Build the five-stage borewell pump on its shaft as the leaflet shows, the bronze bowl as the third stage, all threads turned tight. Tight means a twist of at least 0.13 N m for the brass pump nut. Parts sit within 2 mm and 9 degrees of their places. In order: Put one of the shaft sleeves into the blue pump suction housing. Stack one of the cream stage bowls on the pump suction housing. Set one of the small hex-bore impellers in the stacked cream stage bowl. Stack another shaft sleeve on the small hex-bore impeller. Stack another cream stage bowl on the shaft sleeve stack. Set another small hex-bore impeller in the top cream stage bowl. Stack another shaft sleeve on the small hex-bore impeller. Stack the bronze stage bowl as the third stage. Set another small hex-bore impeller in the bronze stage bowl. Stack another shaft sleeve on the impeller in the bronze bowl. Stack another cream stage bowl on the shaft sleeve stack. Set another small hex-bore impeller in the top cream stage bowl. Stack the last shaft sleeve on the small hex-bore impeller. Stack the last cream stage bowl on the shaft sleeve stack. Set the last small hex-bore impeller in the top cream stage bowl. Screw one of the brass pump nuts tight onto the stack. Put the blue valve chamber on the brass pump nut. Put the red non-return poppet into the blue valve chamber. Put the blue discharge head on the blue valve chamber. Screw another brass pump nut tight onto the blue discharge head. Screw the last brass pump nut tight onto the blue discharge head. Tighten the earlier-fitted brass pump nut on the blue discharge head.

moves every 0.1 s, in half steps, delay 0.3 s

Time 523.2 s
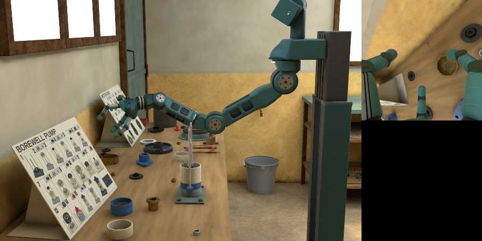C512 R423603714428566479563575518104t500440653i552530653m448530653e537601724

R500536500e499540501
R500526500e497534500
R500512500
hold
hold
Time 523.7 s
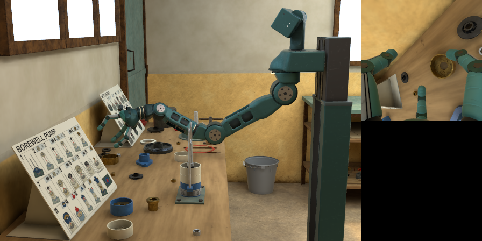C512 R423614714428566479563575518104t500440653i552530653m448530653e537612724

hold
hold
R493532499
R487560499
R486564497
R487550499
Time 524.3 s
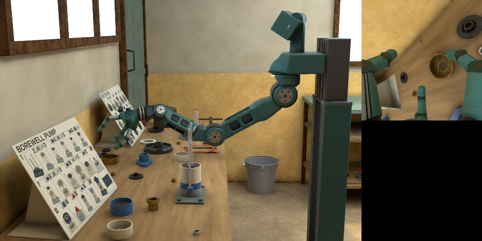C512 R423614714428566479563575518104t500440653i552530653m448530653e537614724

R491538497
R494526497
R497514500
hold
R500500500
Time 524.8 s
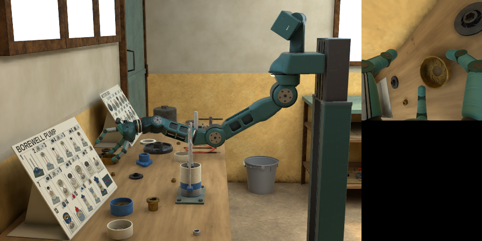C512 R420628713428566479563575518104t500439653i552530653m448530653e537615724

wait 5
R500502500
hold
hold
hold
Rt500507500i495497500m504498500
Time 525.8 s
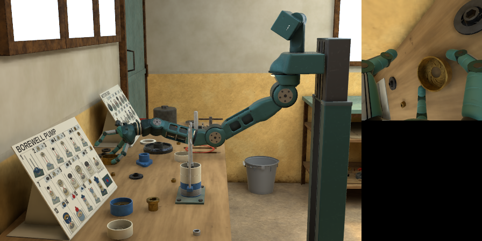C512 R419630713428566479563575518104t500439653i552530653m448530653e537615723

R500502500t500512500i491495500m509495500
Rt500512500i490494500m510494500
Ri490494500m510494500
Ri496498500m504498500
Rt500504500i499500500m499500500
Rt500503499i495497499m505497499
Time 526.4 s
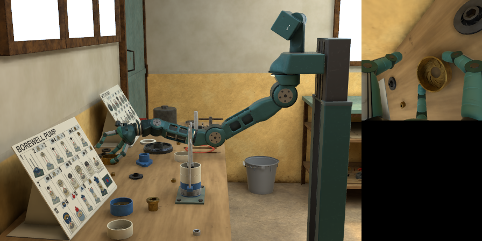C512 R419631713428566479563575518084t500451653i544525653m455526653e537615723

Rt500510498i485491497m515491497
Rt500517496i475486493m526485493
Rt500519495i472484491m529483491
Rt500511497i474485492m526485493
Rt500501500i478487494m523487495
R500494500t500483504i498499500m504497500
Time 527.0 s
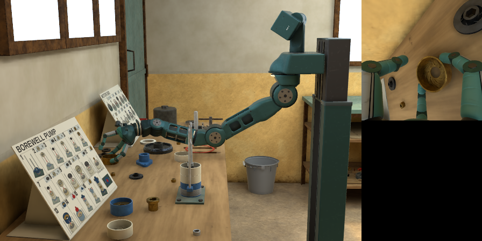C512 R419631713428566479564575518070t500466650i540523652m458524652e537615723

R500484500t500483504m505497500e500488500
R500470500i497498500m506496500e500472500
R503456500i495497500m508496500e500462500
R503450500i494496499m508495499e500458500
R501452499i498499500m501499500e500458500
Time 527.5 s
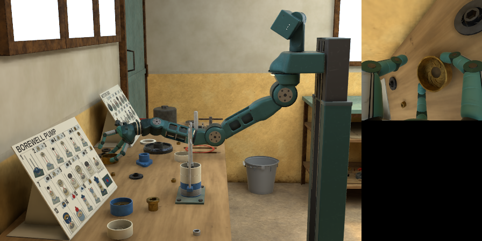C512 R419629713428566479564575518077t500458652i542524652m457525653e537614723

R500458500i501500500m498501500e500460500
R500462500e500460500
R500462500e500460500
R500458500e500460500
R500462500e500462500
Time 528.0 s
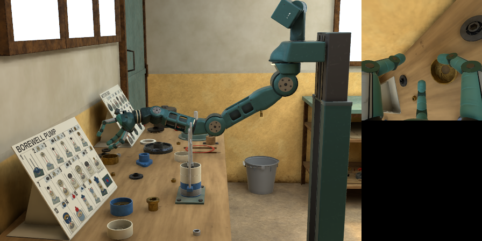C512 R419616713428566479563575518070t500456652i537522652m463521652e537603723

R500462500e500462500
R500462500e500462500
R500460500e500462500
R500462500e500462500
R500464500e500462500
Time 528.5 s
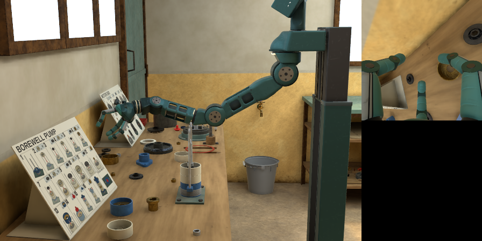C512 R419605713428566479563575518071t500456652i538522652m462522652e537592723

R500464500e500462500
R500464500e501464499
R500468500e503464500
R500478500e503468500
R500490500e503482500
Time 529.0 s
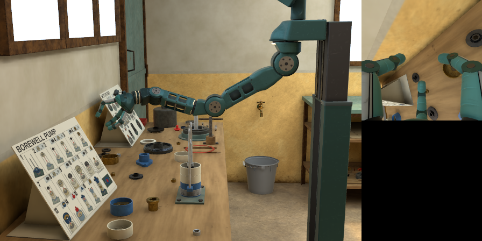C512 R419595713428566479563575518071t500456652i538522652m462522652e537581723

hold
hold
hold
hold
R525512483500488500500
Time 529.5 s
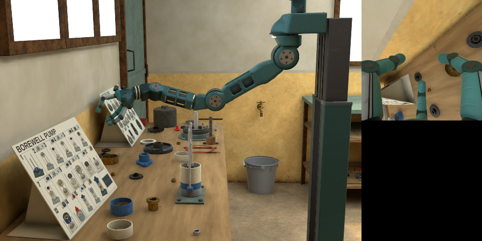C512 R419591713428566479563575518071t500456652i538522652m462522652e537575723

R551526463500476500500
R565536451500470500500
R572540447500466500500
R576542446500464500500
R577542444499462501500
R576542446497462500500
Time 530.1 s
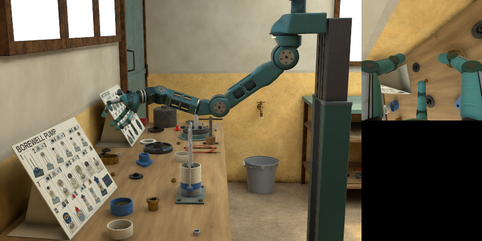C512 R428596706432566469560575528071t500456652i538522652m462522652e543583723

R576542449499462499500
R575542450500462500500
R575542450500462500500
R570548454499462499500
R563558459499464499500
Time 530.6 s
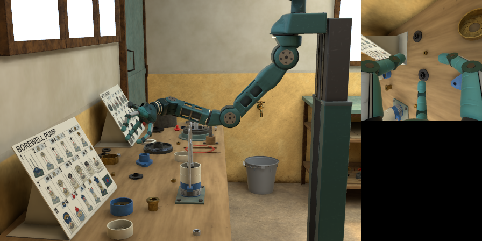C512 R450608691446566448547575546072t500456652i538522652m462522652e554594723

R544564473499470499500
R524564484499476499500
R508552494
R503534500501496499500
R501516501
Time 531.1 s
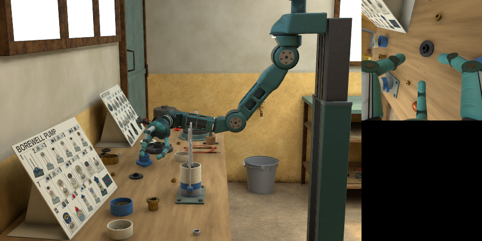C512 R468622679465566433530575559072t500456652i538522652m462522652e559598722

R500504500
R500500500500500500500
hold
Rt500497500i502501500m497502500
Rt500492500i507504500m493504500
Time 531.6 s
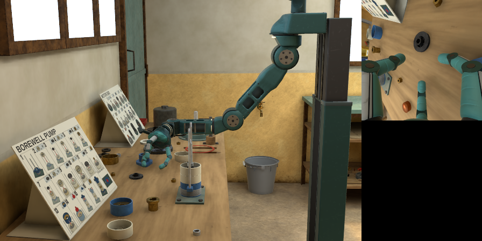C512 R469630678470566431527575560072t500456652i538522652m462522652e556596723

Rt500486500i512507500m488507500
Rt500486500i513507500m488507500
hold
hold
hold
hold
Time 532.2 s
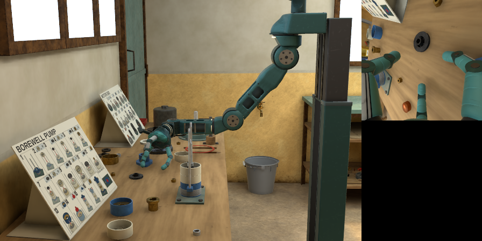C512 R469630678470566431527575560095t500444652i548528652m452528653e556596723

R501498501
R506488511
R510478524
R514468534
R516464535501500499500
R510474521510500496500
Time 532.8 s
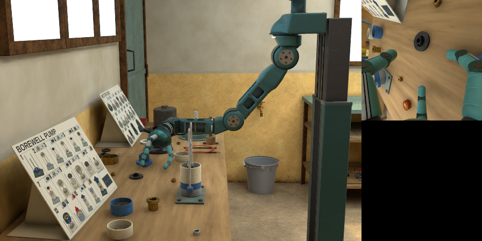C512 R470629680470566431527575560104t500439652i552530652m448530652e557597723

R501486501520498491500
R496490490525498489500
R494490489530500487500
R496488490532500484500
R496488490532500484500
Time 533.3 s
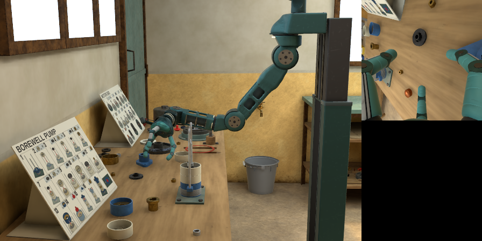C512 R472622686472572436529569566104t500439652i552530652m448530652e559598725

R496488490532500487500
R496490490532500487500
R494490489531500486500
R494490489531500486500
R496490490532500487500
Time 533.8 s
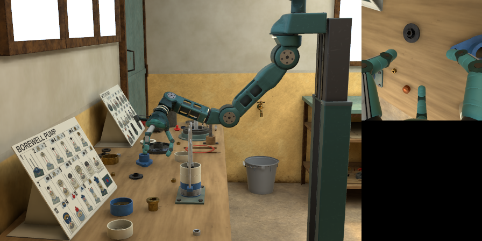C512 R471620684484592464537540584104t500439652i552530652m448530652e551592719

R496492490532500487500
R497492492528500489500
R499492493523500491500
hold
hold
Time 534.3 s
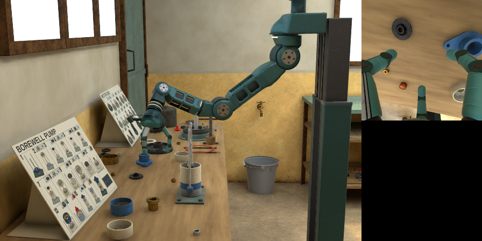C512 R470618682497600493540508591104t500439652i552530652m448530652e542582710

R500500500500500500500
hold
hold
R487494510494508506500
R475486523489516511500
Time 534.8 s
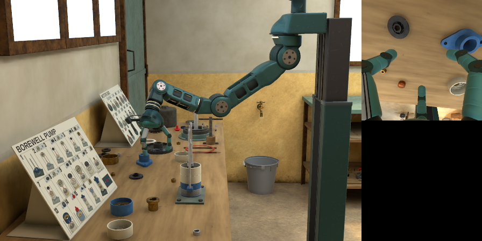C512 R470617681500600500540500592104t500439652i552530652m448530652e540578707

R466482531485522513500
R463482534483526514500
R462482533483526517500
R462482533485526518500
R461480534483526520500
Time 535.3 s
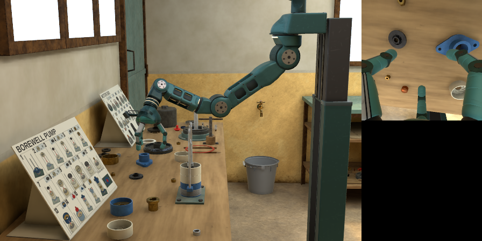C512 R464614686492599492551512585104t500439652i552530652m448530652e540580710

R462480536482526519500
R461482537485528518500
R462482536485526518500
R463482534485526518500
R462480536486526520500
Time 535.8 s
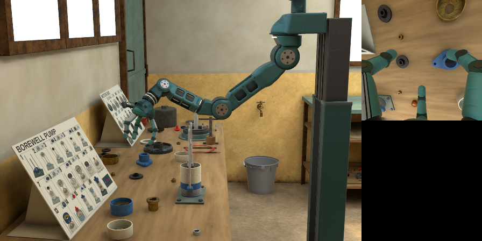C512 R453609695471594481567534566104t500439652i552530652m448530652e543583717

R461480537486526520500
R462482536485526521500
R462482536485526521500
R463482534486526520500
R468484530489522517500
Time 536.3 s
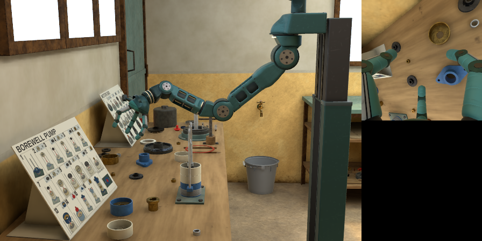C512 R441603705450584477573555542104t500439652i552530652m448530652e545586721

R476488524492516514500
R486492514494510509500
hold
hold
hold
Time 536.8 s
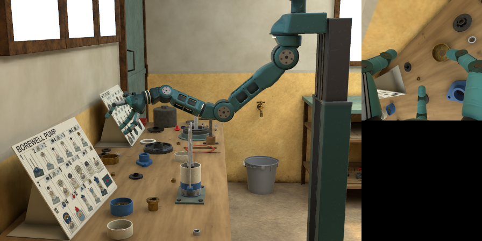C512 R433598713434572480569569521104t500439652i552530652m448530652e546587723

B504500500
B515500500
B526500500
B527500500
B516500500
hold
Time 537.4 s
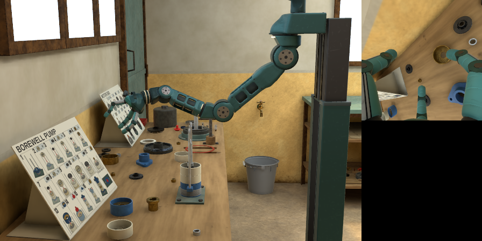C512 R431598713433571480569570520104t500439652i552530652m448530652e544587723

hold
hold
hold
hold
hold
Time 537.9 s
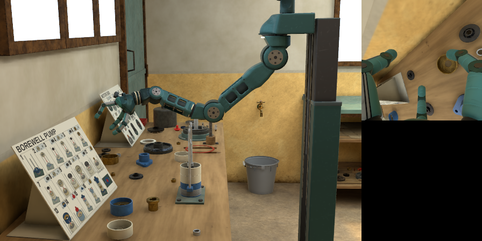C512 R422598714433572480569570520104t500439652i552530652m448530652e536587724

hold
hold
hold
hold
R497508500e500506500
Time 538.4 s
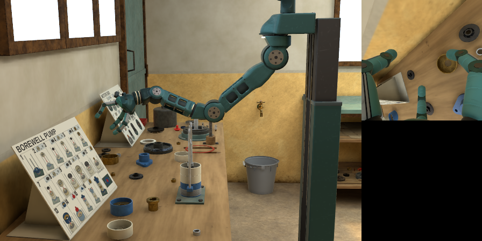C512 R422599714433572480569569520104t500439652i552530652m448530652e536587724

R500520500e500520500
R503534500e500536500
R500548500e503544500
R499554501e503544500
R500546500e500542500
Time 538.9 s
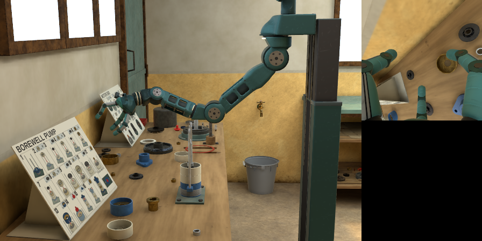C512 R422601714433572480569570520104t500439652i552530652m448530652e536589724

R500540500e500542500
R500532500e497540500
R500518500e497528500
hold
hold
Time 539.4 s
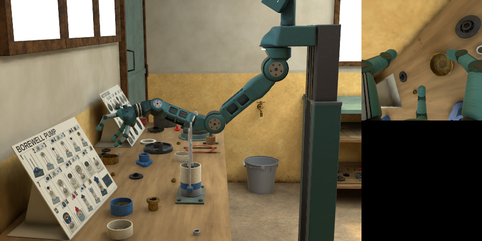C512 R422614714433572480569570520104t500439652i552530652m448530652e537601724

hold
hold
R500506500
R493532501
R484556502
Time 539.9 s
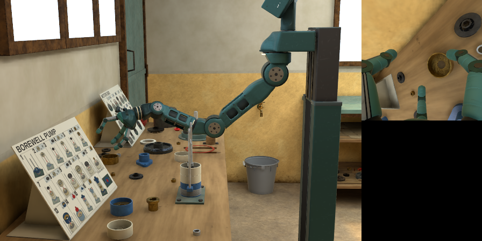C512 R422616714433572480569570520104t500439652i552530652m448530652e536604724

R484560502
R487550499
R491538497
R494526497
R499514499
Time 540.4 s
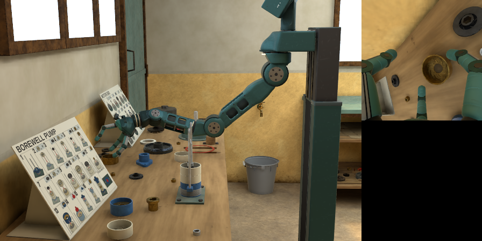C512 R420624714433572480569569520104t500439652i552530652m448530652e536604724

R500504500
R500502500
hold
hold
R501500499t500505500i497498500m503499500
